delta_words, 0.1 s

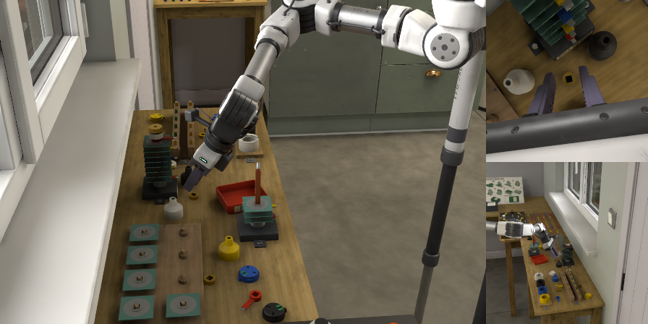R -114 692 1179, -47 87 17, 35 0 94, 34. Base. Camera 737, 0 48 88, 100 0 0

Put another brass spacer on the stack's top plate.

R down 5 near 1
